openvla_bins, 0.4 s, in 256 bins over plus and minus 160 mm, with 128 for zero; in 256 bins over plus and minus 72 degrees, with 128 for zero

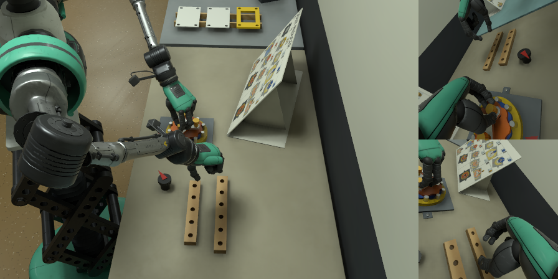R -13 88 1200, 2 69 73, 79 -46 41, 30, tips 15 24 124, 23 69 125, 6 70 125, -10 40 66, -22 39 60. L -91 -46 1398, 3 71 70, -65 -52 55, 13, tips 15 -33 124, 23 -61 125, 5 -62 125, -10 -41 57, -22 -42 51. Base. Camera 1051, 0 -70 -72

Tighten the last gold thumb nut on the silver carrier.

128 128 128 128 128 128 79 128 128 128 128 128 128 128 128 128 128 128 128 128 128 128 128 127 128 128 128 128 54 128 136 130 128 123 129 128 123 129 129 129 129 128 128 128 128 128 128
